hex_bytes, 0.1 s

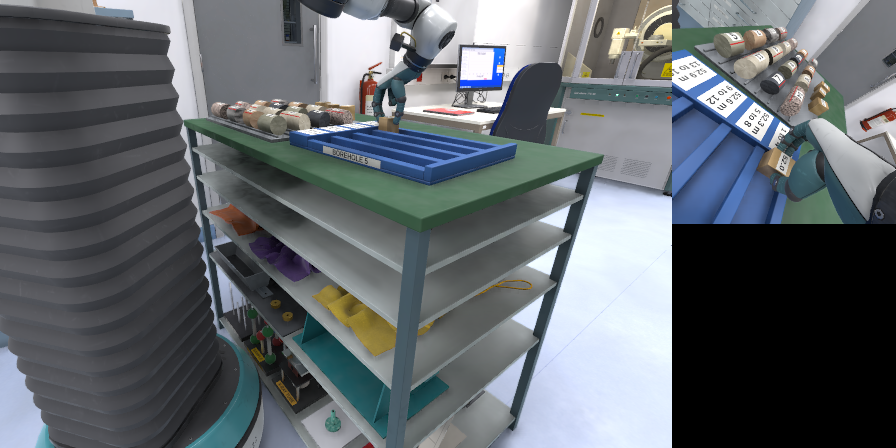R 136 129 948, 1 100 0, -64 0 76, 31, tips 15 23 124, 23 70 125, 6 69 125, -10 43 56, -22 42 50. Base. Camera 1060, 0 41 91, 100 -1 0

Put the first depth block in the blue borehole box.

80080080080080080061F80080D7FF8017E37FF7FD7EC7FF80080D80080080D7F3800800800
